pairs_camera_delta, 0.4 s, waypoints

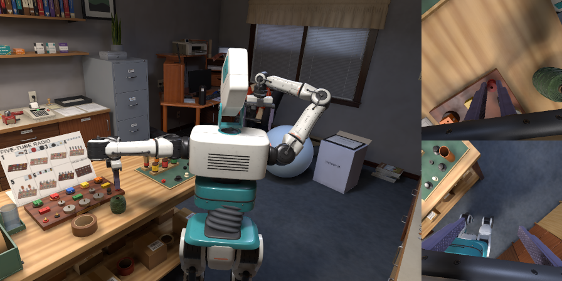R 243 -72 1496, -5 93 37, 100 7 -3, 128. L -513 246 1534, -5 93 37, 43 36 -83, 23. Base. Camera 884, 5 -93 -37

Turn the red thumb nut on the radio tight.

R: position x=+0 y=+0 z=+0 | L: position x=+0 y=+0 z=+0 rotation rx=-2.6 ry=+45.2 rz=+18.2 grip=-6 | base forward=+0 left=+0 turn_left=+0.0
